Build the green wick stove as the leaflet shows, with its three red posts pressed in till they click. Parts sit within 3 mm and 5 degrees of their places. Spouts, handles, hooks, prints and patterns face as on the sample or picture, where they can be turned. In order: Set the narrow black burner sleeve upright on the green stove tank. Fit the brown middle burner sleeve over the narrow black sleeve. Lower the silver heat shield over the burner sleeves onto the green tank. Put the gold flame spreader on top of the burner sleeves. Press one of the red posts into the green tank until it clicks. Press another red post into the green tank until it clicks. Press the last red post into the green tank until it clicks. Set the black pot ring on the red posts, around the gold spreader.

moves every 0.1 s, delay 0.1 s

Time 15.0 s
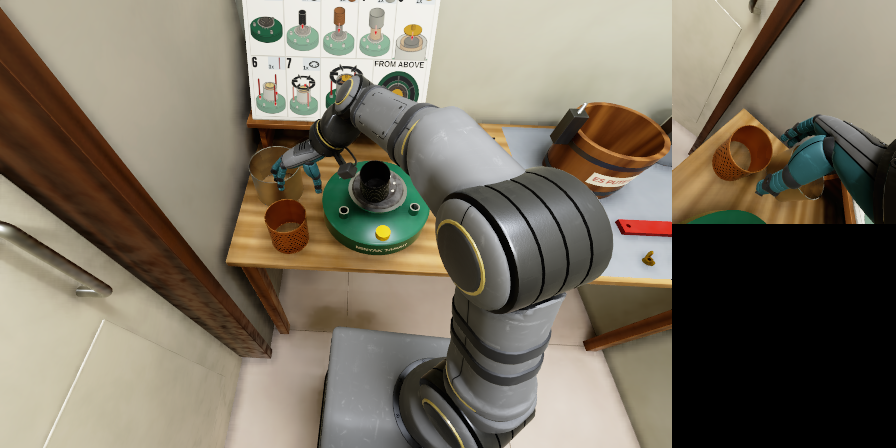C556 R483616352500600500401500514066t513502606i518581606m504582605e532548280 E506556

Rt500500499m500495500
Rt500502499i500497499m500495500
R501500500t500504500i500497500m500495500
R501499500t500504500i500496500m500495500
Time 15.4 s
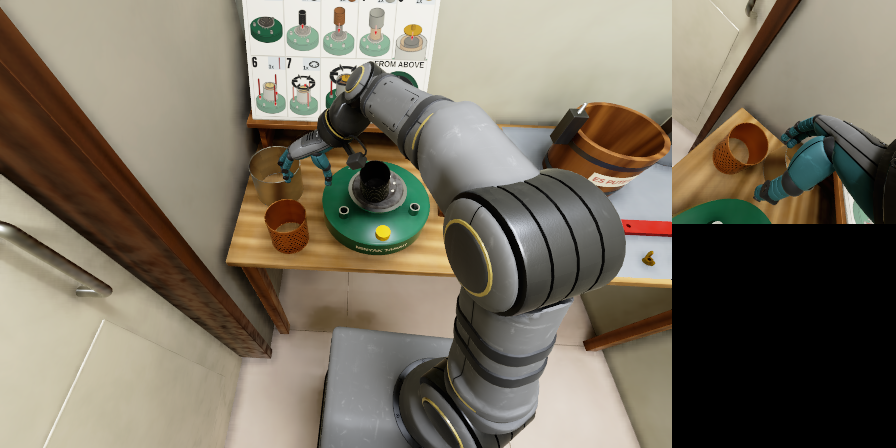C556 R485614353500600500401500514064t513501605i518578605m504577605e533548279 E506556

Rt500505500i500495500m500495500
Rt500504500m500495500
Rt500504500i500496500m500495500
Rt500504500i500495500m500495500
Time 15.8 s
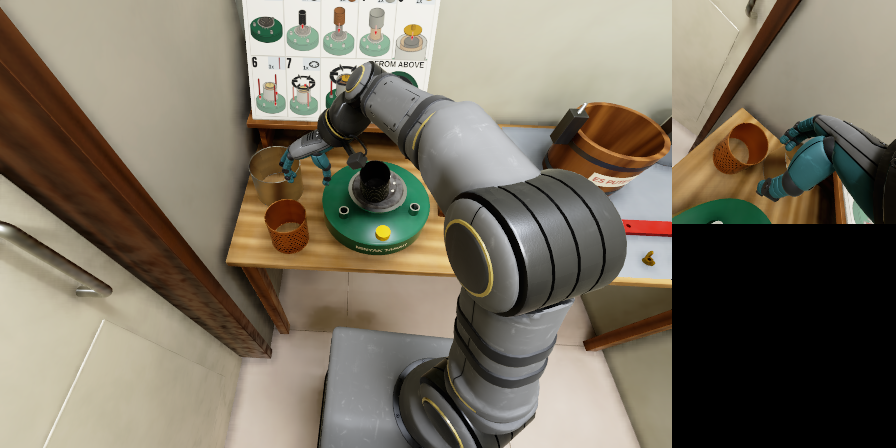C556 R486613353500600500401500514053t513506605i518573605m504570605e533548279 E506556

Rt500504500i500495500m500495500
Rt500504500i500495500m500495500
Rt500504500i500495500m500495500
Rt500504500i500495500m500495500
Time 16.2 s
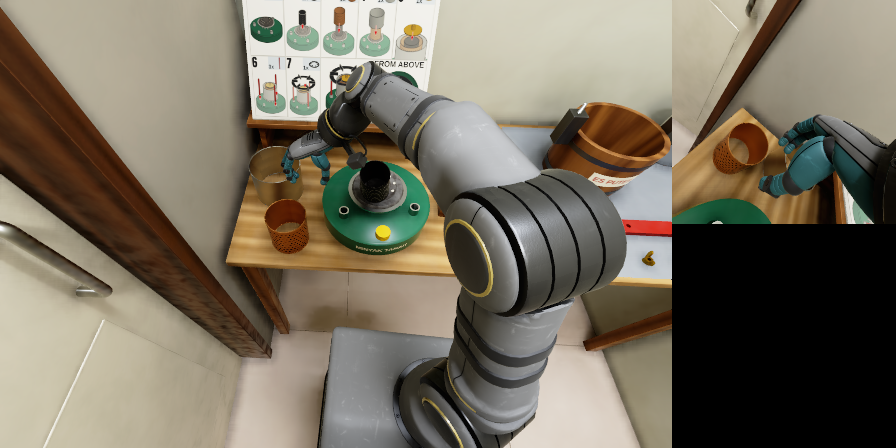C556 R486614353500600500401500514044t513510605i518568605m504565605e533548279 E506556

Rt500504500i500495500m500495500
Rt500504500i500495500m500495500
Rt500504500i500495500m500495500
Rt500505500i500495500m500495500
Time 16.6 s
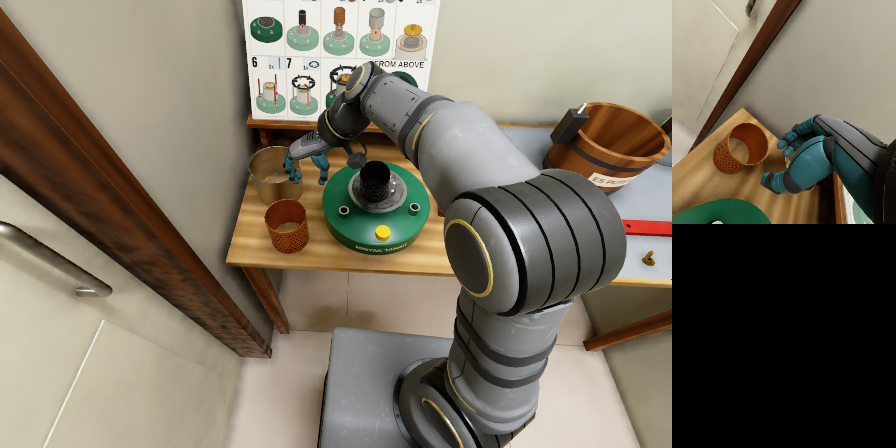C556 R486614353500600500401500514033t513514605i518562605m504559605e533548279 E506556

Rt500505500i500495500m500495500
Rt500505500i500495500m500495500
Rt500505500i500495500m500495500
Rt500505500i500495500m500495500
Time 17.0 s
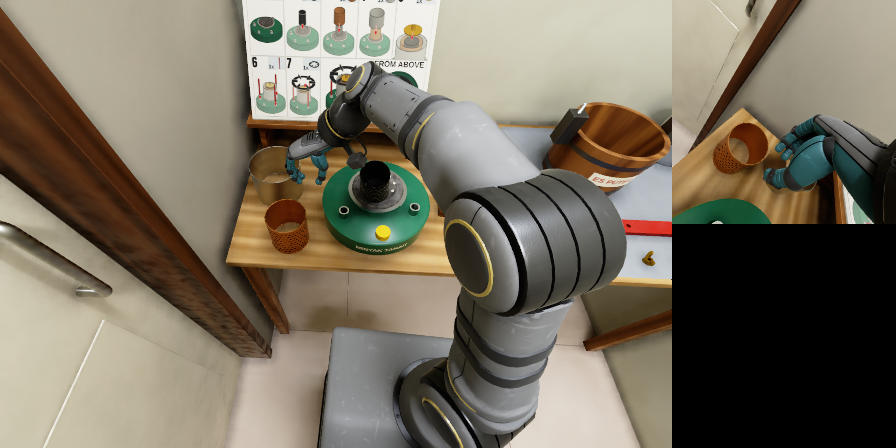C556 R486614353500600500401500514022t513519605i517556605m504553605e533548279 E506556

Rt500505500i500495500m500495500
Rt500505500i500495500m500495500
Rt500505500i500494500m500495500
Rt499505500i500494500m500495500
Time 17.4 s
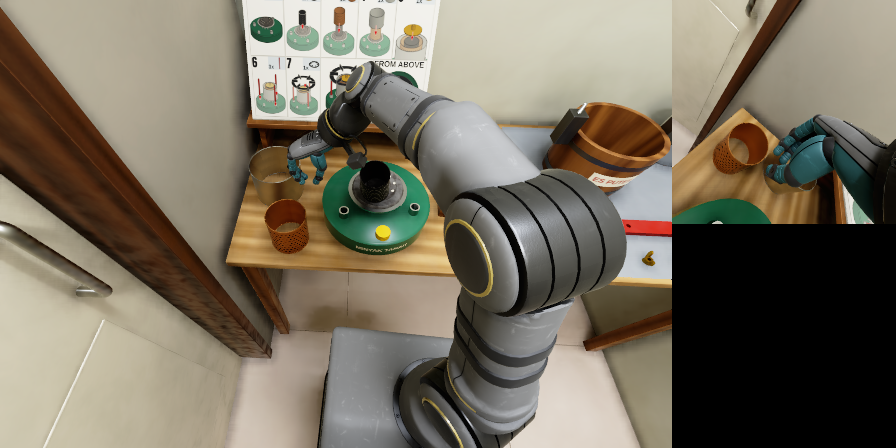C556 R486614353500600500401500514011t513525605i517550606m504547606e533548279 E506556

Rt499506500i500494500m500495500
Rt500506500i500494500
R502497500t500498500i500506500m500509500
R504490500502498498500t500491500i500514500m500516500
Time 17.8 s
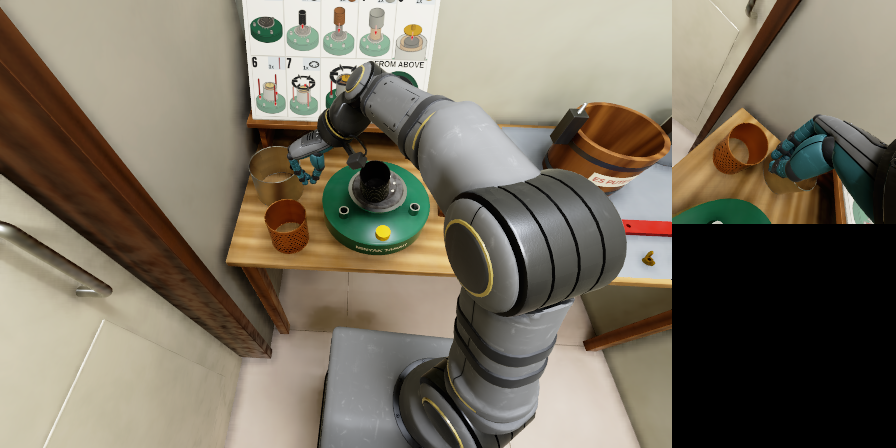C556 R486614353500600500401500514000t513531605i518544606m504542606e533548279 E506556

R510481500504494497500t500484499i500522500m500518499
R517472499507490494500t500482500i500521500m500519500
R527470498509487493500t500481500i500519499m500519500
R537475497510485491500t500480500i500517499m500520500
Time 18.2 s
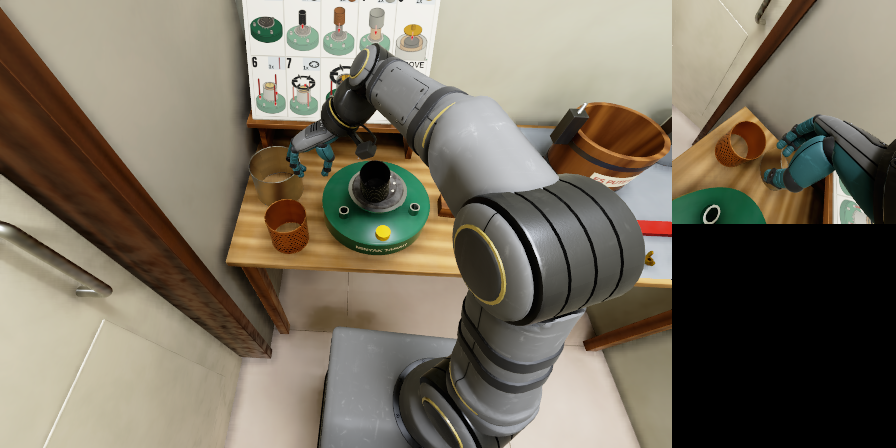C556 R489607353504600506400504506036t513515605i518565606m504563605e534547277 E506556

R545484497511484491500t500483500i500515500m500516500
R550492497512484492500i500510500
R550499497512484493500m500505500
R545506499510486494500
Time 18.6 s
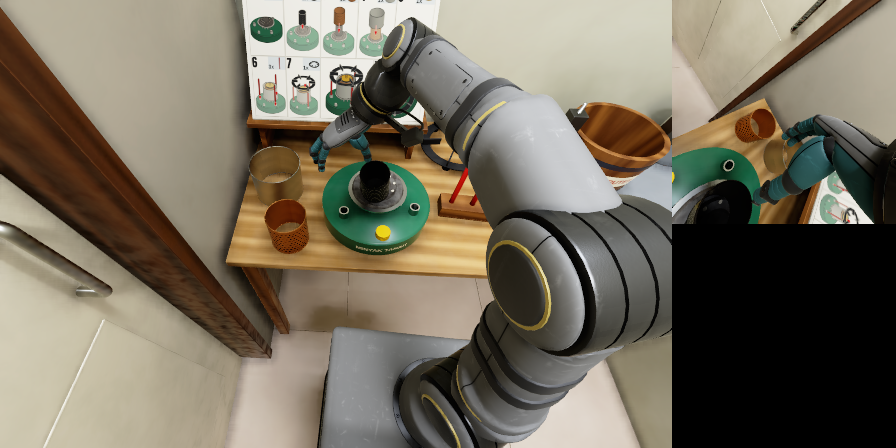C556 R505601352512597522402514489073t513496605i518583606m504581606e538545272 E506556

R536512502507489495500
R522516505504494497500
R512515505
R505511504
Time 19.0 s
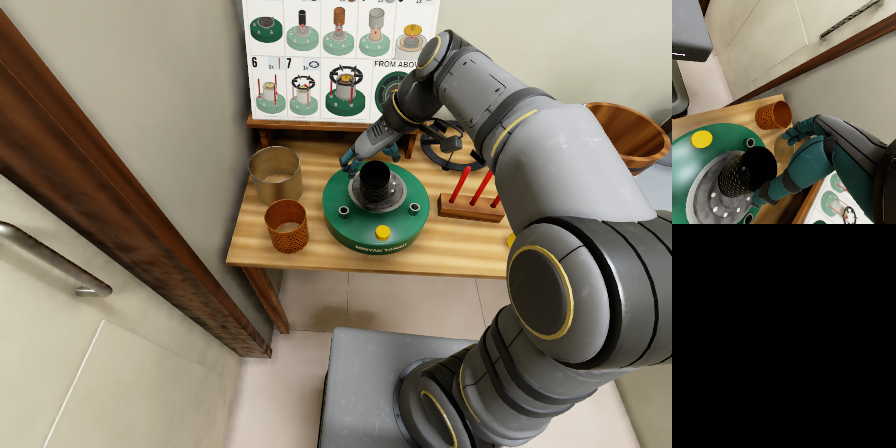C556 R517605353513594532405521478074t513495605i518583606m504582606e541545270 E506556

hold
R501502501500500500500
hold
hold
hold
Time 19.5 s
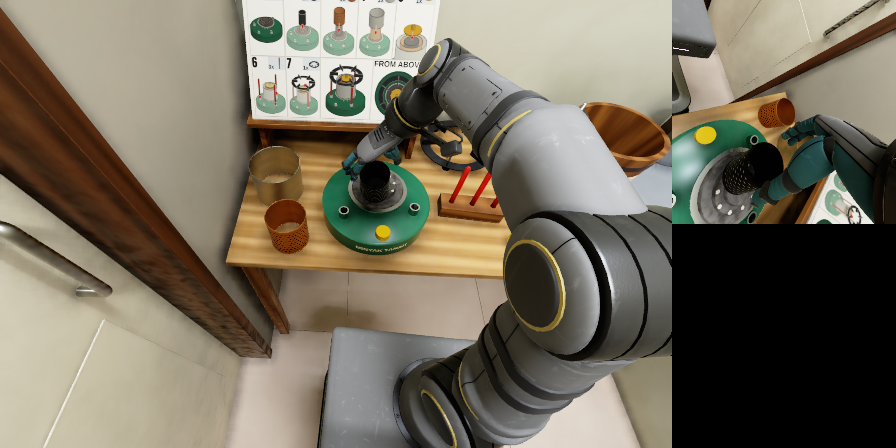C556 R518607354513594532405521478074t513495605i518583606m504582606e541545271 E506556

R501506502
R502512504
R504520506
R504522508t500502500i500498500m500498500
R504521507t500504500i500496500m500496500
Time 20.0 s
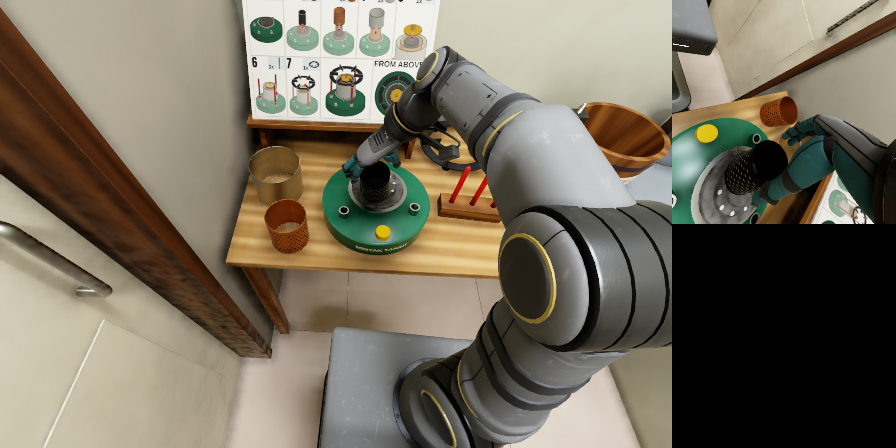C556 R518611355513594532405521478074t513495605i518583606m504582606e540545272 E506556

R503516506m500496500
R502510503t500503500i500497500m500495500
Rt500503500i500497500m500495500
Rt500503500i500497500m500495500
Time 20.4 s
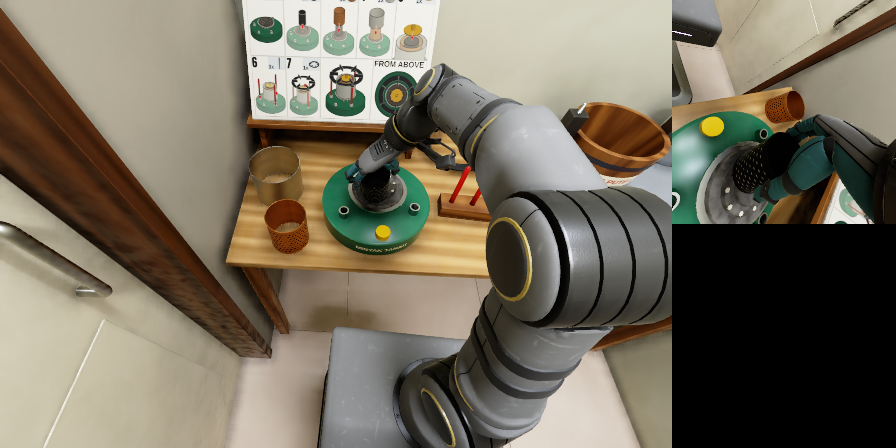C556 R519617357513594532405521478066t513499605i518579606m504578606e539546276 E506556

Rt500503500i500497500m500495500
Rt500503500i500497500m500495500
Rt500503500i500497500m500495500
Rt500498500i500497500m500500499
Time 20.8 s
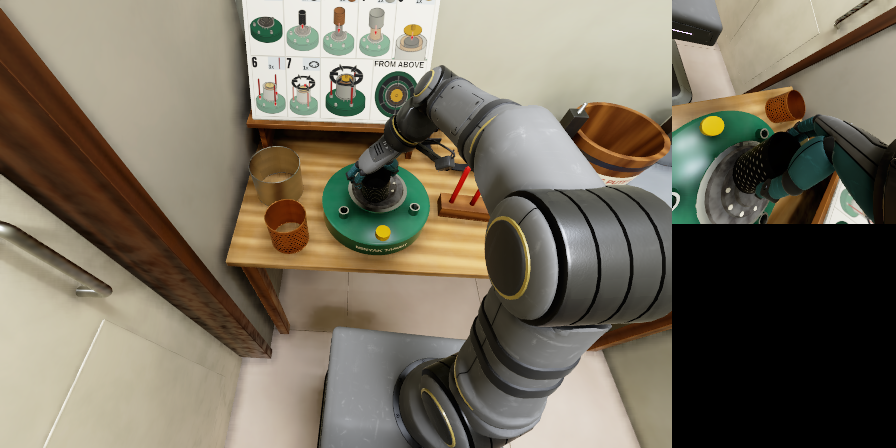C556 R519618357513594532405521478059t513502605i518575606m504573606e539546276 E506556

Ri500497500m500501500
Ri500496500
Rt500499500i500501500
Rt500506501i500498500m500497500
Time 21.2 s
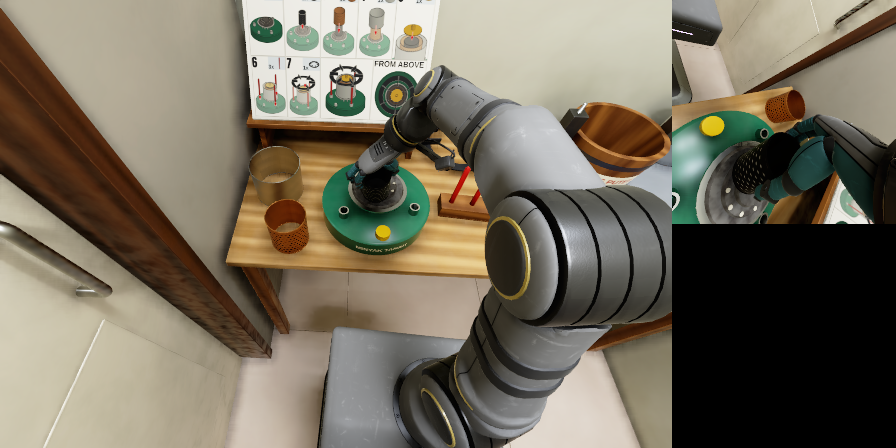C556 R519618357513594532405521478060t513500605i518572606m504573606e539546276 E506556

Rt500513500i500494500m500495499
Rt501517500i500490500m500494499
Ri500490499m500494499
Ri500489499m500493499
hold
Rt500514499
R501499500
R501493501
